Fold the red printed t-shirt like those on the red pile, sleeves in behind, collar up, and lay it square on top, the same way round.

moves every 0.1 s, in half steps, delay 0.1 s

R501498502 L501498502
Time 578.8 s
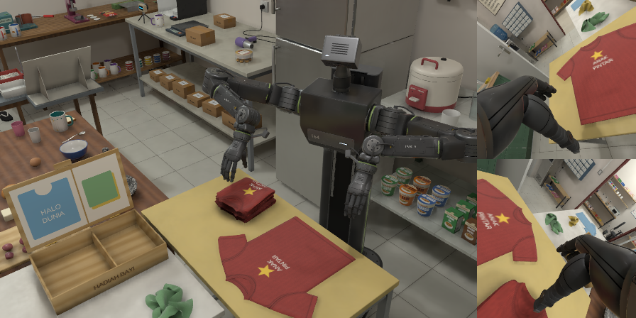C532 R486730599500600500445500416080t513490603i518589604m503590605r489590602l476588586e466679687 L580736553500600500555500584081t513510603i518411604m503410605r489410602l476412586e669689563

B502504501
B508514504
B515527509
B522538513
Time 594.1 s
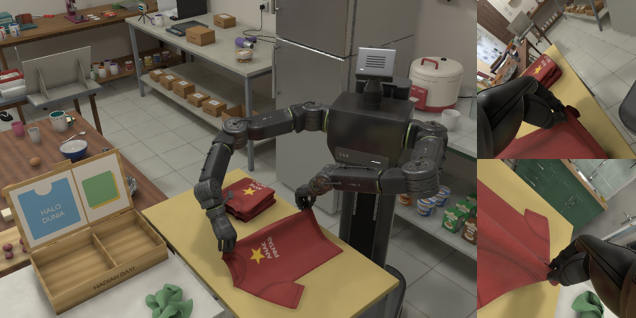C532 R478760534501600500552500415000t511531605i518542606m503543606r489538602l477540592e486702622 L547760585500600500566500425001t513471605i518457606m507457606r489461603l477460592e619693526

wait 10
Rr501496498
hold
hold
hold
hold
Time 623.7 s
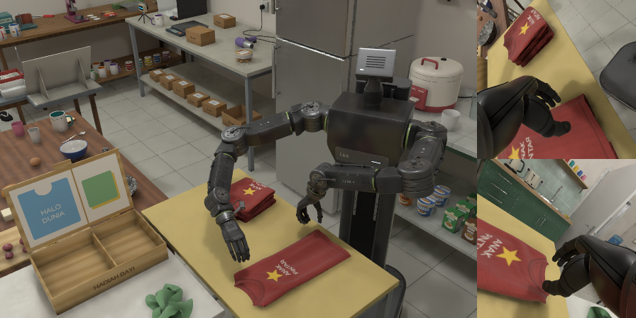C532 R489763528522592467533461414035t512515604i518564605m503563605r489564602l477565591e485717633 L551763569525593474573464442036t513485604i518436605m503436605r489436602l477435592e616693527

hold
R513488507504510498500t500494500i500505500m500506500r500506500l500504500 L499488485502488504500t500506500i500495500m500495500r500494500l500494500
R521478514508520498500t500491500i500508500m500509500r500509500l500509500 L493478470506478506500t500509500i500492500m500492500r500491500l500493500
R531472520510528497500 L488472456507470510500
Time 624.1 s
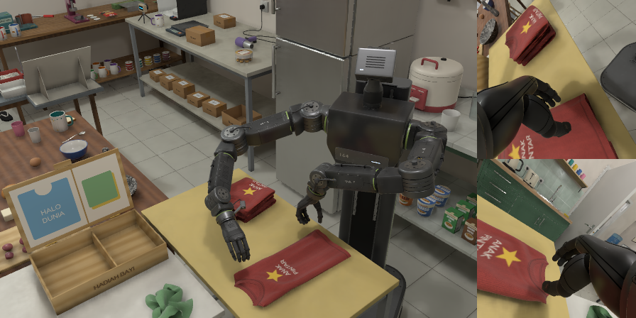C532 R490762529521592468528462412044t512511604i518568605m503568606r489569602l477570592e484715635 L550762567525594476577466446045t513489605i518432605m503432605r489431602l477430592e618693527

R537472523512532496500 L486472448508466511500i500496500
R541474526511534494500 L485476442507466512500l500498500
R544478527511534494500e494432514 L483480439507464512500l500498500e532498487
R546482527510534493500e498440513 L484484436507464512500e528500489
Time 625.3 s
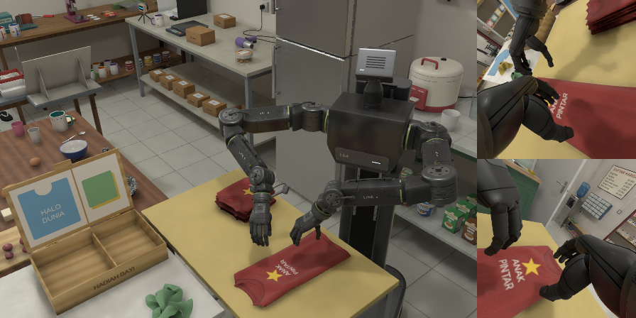C532 R511757541513596476469481407052t512507604i518571605m503572605r489572602l477574591e482703641 L541757536511599502599489500053t513494604i518428605m503428605r489427602l477426592e631696521

R536510517510532497500 L490512448507466512500
R533514514512530496500 L492514455507468512500
R530516513511530494500 L493516461507470512500
R526516511509528495500 L495516466506470511500e508512498
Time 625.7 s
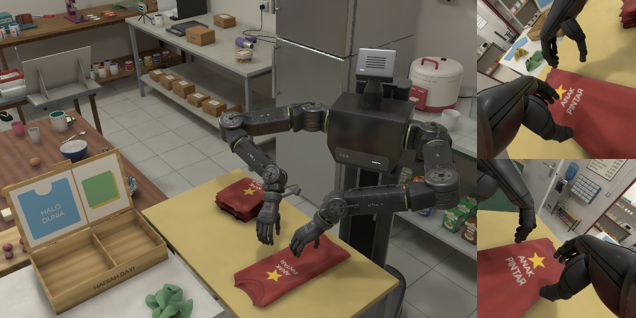C532 R515759544511597479454487412052t512507604i518571605m503572605r489572602l477574591e482704638 L539759529504600508598494517053t513494604i518428605m503428605r489427602l477426592e633698521

R522516511509526495500 L496516471506472511500e502510499
R518516508508524498500e507502462 L499516478505474509500
R514516506508524498500 L499516482506474508500
R512514505508522498500 L500516487506476508500
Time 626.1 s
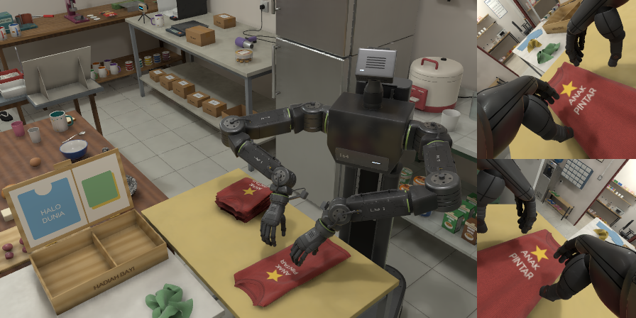C532 R519762545511598482440492420052t512507604i518571605m503572605r489572602l477574591e483706633 L538762524497599511594499533053t513494604i518428605m503428605r489427602l477426592e634700520

R509514504507520496500 L500516491505478509500
R506514503507518496500 L502514495504482507500
R505512502505516497500 L504512498503484505500
R503508501 L503508501502488504500
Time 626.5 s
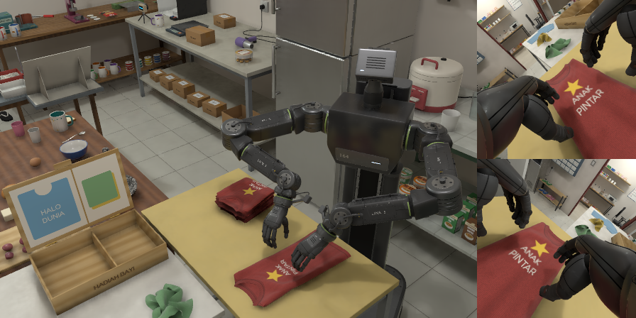C532 R520765546511598485431497428052t512507604i518571605m503572605r489572602l477574591e484707628 L537765522491599514590502544053t513494604i518428605m503428605r489427602l477426592e635703520

hold
hold
hold
hold
R503508501 L503508501
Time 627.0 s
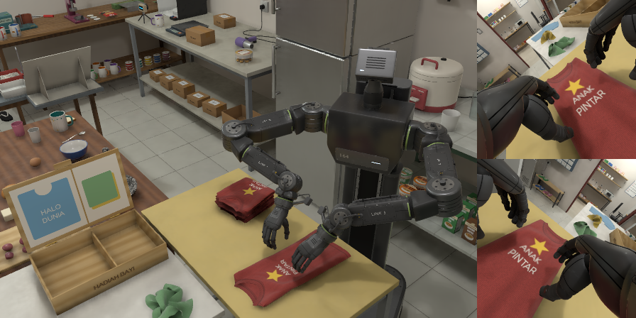C532 R520766546511598486429498430052t512507604i518571605m503572605r489572602l477574591e485707626 L537766522490598514588502548053t513494604i518428605m503428605r489427602l477426592e636704520

R504518503 L504518503
R505530504 L505530504
R505536504 L505536504
R505540504 L506540503
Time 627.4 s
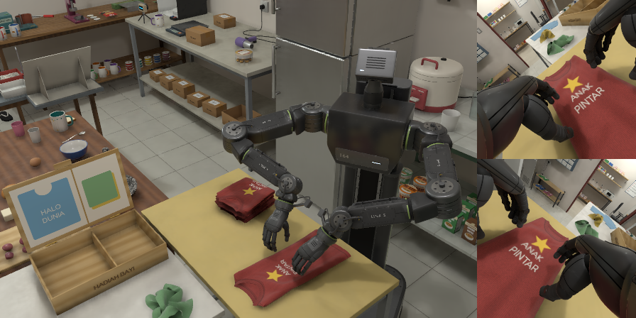C532 R520769546511598486429498430052t512507604i518571605m503572605r489572602l477574591e485709626 L538769523490598514588502548053t513494604i518428605m503428605r489427602l477426592e635706520

R505540504 L506540503
R505538504 L505538504
R506534503 L506534506
R506530503 L505530504e493516504
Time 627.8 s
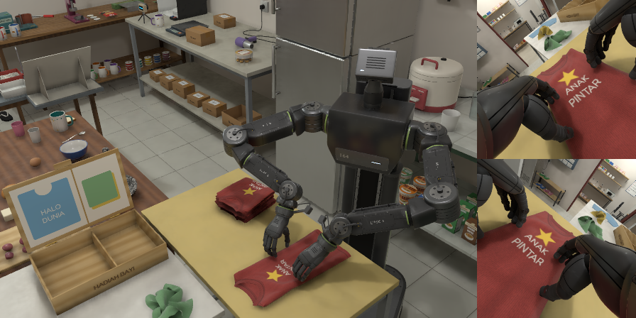C532 R521777547511598486429498430052t512507604i518571605m503572605r489572602l477574591e486713626 L538777523490598514588502548053t513494604i518428605m503428605r489427602l477426592e635712521

R505524504 L505526504e495510503
R504518503 L504518503
R502514504 L504514503
R501510502 L503510501
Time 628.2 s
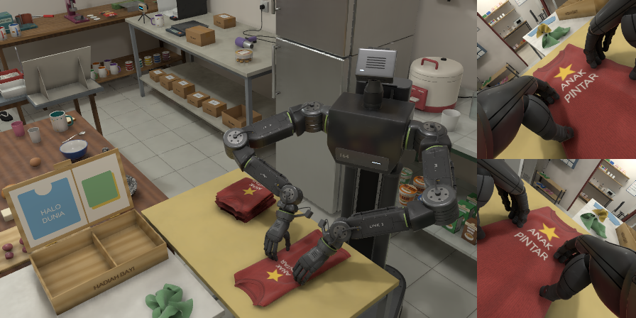C532 R521781547510598486429497430052t512507604i518571605m503572605r490572602l477574591e486715625 L539781523490598514588502548053t513494604i518428605m503428605r489427602l477426592e635713521

R501508502 L503508501
R503506501
Re502496492 L503504501m500499500
hold
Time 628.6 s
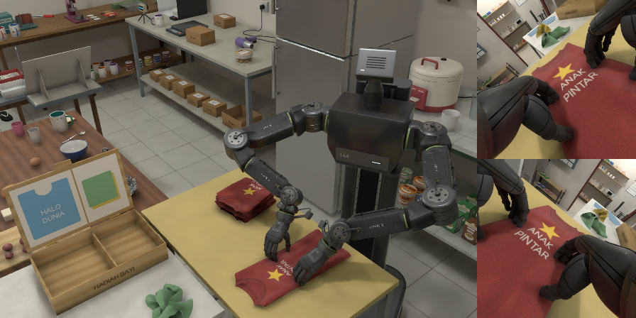C532 R521781547510598486429497430052t513507604i518571605m503572605r490572602l477574591e486716625 L539781523489598514588503548053t513493604i518428605m503428605r489427602l477426592e635714521

hold
hold
hold
Rt500506500i500494500m500495500r500495500l500494500 Lt500495500i500505500m500505500r500505500l500505500
hold
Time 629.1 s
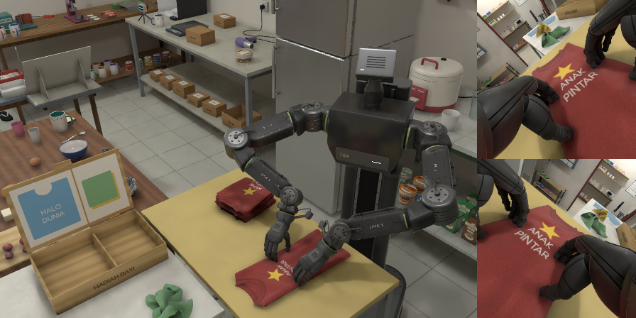C532 R521781547510598486429497430051t513507604i518570605m503572605r490572602l477573592e486715624 L539781523490598514588503548052t513493604i518429605m503428605r489428602l477427592e635714521

Rt500506500i500494500r500495500l500495500 Li500505500r500505500
Rt500505500i500495500m500495500r500495500l500495500 Lt499495500i500505500m500505500r500505500l500504500
Rt500505500i500495500r500495500l500494500 Li500505500r500505500l500504500
Rm500495500r500495500 Lt499495500i500505500m500504500r500505500l500504500
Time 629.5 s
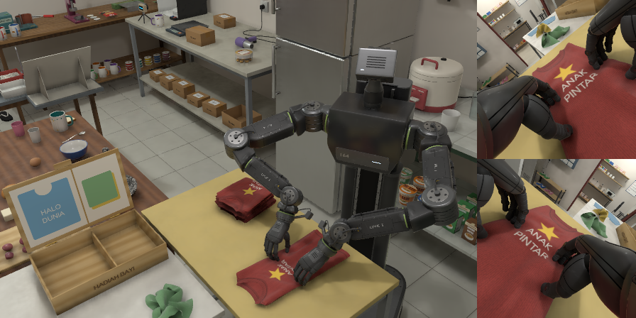C532 R521781547510598486429497430040t513512604i518563605m504567605r490566602l477565592e486715624 L539781523490598514588503548042t513489605i518436605m504434605r490435602l477433592e635713521

Rt500504500i500496500m500496500r500495500l500495500 Lt500495500i500505500m500504500r500505500l500504500
Rt500504500i500496500m500496500r500495500l500495500 Li500505500m500504501r500505500l500504500
Rt500504500i500496500m500496500r500495500l500495500 Lt500495500i500505500m500504501r500505500l500504500
Rt499505500i500496500m500496500r500495500l500495500 Lt500495500i500505500m500504500r500505500l500505500
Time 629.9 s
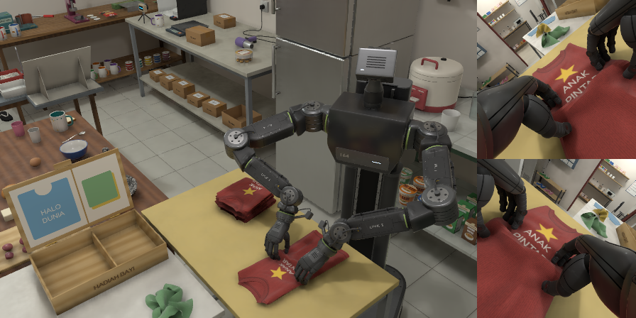C532 R521781547510598486429497430032t513515604i518558605m504562605r490560602l477558592e486715624 L539781523490598514588503548034t513486605i518442605m504438605r490441602l477438592e635713521

Ri500496500m500496501r500495500l500495500 Lt500495500i500505500m500505500r500505500l500505500
Rt499505500i500496500m500496501r500495500l500495500 Lt499495500i500505500m500505500r500505500l500505500
Rt500505500i500496500m500496501r500495500l500495500 Lt499495500i500506500m500504500r500505500l500505500
Rt500505500i500496500m500496500r500495500l500495500 Lt499494500i500506500m500505500r500505500l500506500
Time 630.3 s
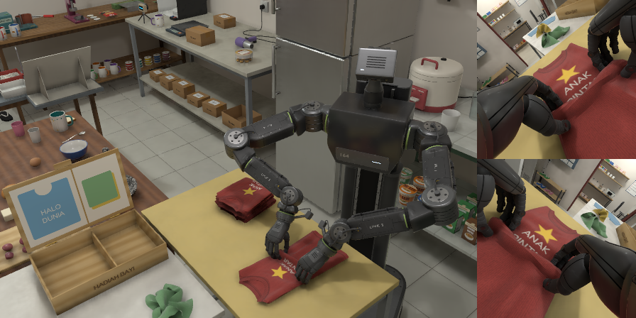C532 R521781547510598486429497430024t513519605i518554605m504558605r490556602l477553592e486715624 L539781523490598514588503548025t513482605i518447606m504442605r490446602l477444592e635713521

Rt500506500i500496500m500495500r500495500l500495500 Lt500494500i500506500r500505500l500506500
Rt500506500i500496500m500495500r500494500l500495500 Lt500493499i500506499m500504500r500505500l500506500
Rt500506499i500496500r500494500l500495500 Lt500493499i500507499m500504500r500505500l501506500
Rt500507499i500495500m500496500r500494500l501495500 Lt500493499i500506499m500504500r500505500l501506500
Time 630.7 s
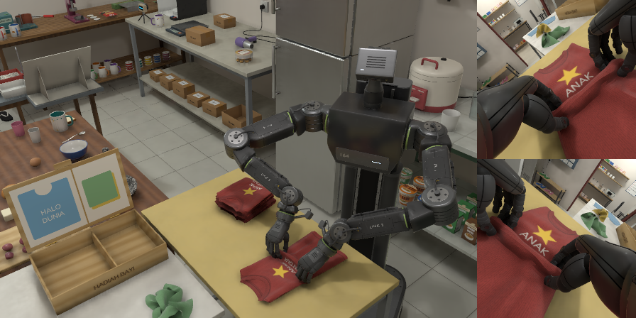C532 R521781547510598486429497430014t513524605i518549605m504552605r490549603l476546592e486715624 L539781523490598514588503548013t513476605i518454605m504447605r490453602l476452592e635713521

Ri500495500m500496500r500494500l501495500 Li500505500m500504501r500505500l500506500
Rt500505500i500495500m500496501r500494499l501495500 Lt500494500i500505499m500504501r500506500l500506500
Rt499506500i500494499m500496500r500494499l500497500 Lt500494500i500506499m500504501r500506500
Rt499507500i500493499m500496501r500494499 Lt500498500m500505500r500505499
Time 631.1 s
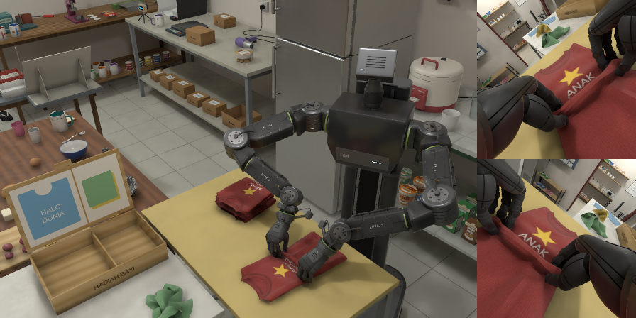C532 R521781547510598486429497430008t513526605i518545606m504548605r490544603l477541592e486715624 L539781523489598514588503548009t513475605i518457606m504451606r489457603l476458592e635713521

Rt499503499m500495500r500495500 Li499505498m499506499
Ri500494498m500495500 Li499503499m499506499
Ri499497499m500494499 Lm500506500
Rm500494500 Lm500505500
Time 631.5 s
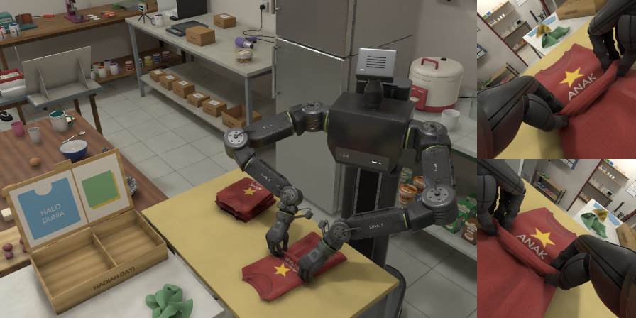C532 R521781547510598486429497430005t513524606i518541605m504544606r489540603l477540592e486715624 L538781523489598514588503548007t513477606i518459605m503456605r489461602l477460592e634713521

Rt500512497i499494498m500498499 Lt500487497i499505498m501502499
Rt502526491i498487494m500496497 Lt502473490i498513494m501505496
R502506504t504537483i497481490m500493495 Lt504461482i497519490m501509495
Rt505540479i496479488m501491495 Lt505460479i497522488m501510494
Rm501491495
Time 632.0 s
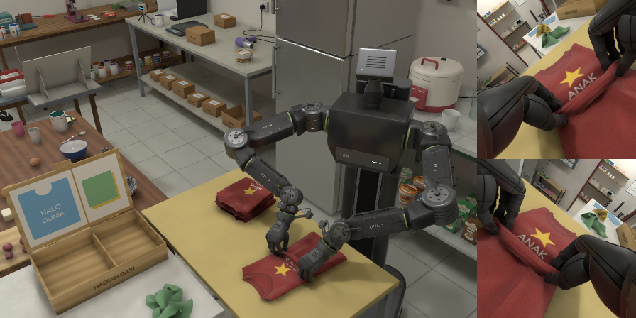C532 R521781547510598486429497430002t514526605i519541605m503542605r489539603l477540592e486715624 L539781524490598514588503548003t513474605i518459605m503458605r489460602l477460592e635713521

Rt504539479 Lt505461479
Rr501494497
hold
Lm503510495
R501504502
